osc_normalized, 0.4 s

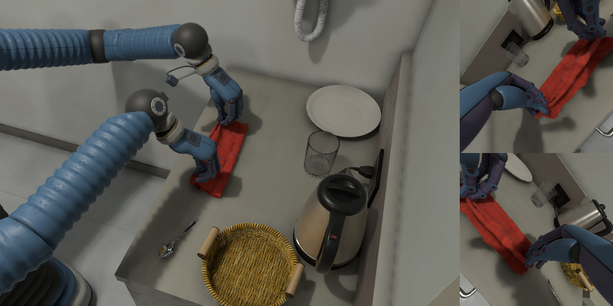R 654 420 813, -2 -1 -100, 93 36 -2, 0, tips 15 35 144, 23 46 144, 6 47 143, -10 42 138. L 613 610 805, -2 0 -100, -100 2 2, 0, tips 15 -32 144, 24 -45 142, 7 -44 143, -11 -42 138. Camera 1013 -76 1613, -31 56 -77, 88 48 -1

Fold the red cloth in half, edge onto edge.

[-0.150, -0.029, -0.150, 0.023, -0.075, 0.000, 1.00, 0.000, 0.000, 0.000, 0.000, 0.000, 0.000, 0.000, 0.000, 0.000, 0.000, 0.000, 0.000, -0.107, -0.020, -0.118, 0.003, -0.077, -0.001, 1.00, 0.000, 0.000, 0.000, 0.000, 0.000, 0.000, 0.000, 0.000, 0.000, 0.000, 0.000, 0.000]
